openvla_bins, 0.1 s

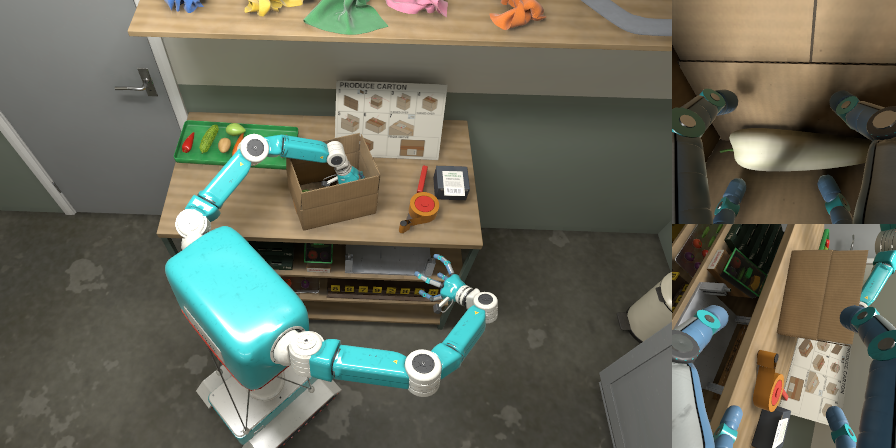R 296 161 1650, -63 -37 68, 33 -92 -20, 110, tips 0 -62 123, 62 0 123, 0 62 123, -62 0 124. L 79 -123 1979, 38 57 73, -80 -20 57, 96, tips 0 53 123, 53 0 124, 0 -57 123, -51 0 124. Base. Camera 1642, 0 -54 -84

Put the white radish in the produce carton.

128 128 128 128 128 128 224 128 128 128 128 128 128 128 128 128 128 128 128 128 127 127 128 128 128 191 128 128 128 128 128 128 128 128 128 127 128 128 128 128 128
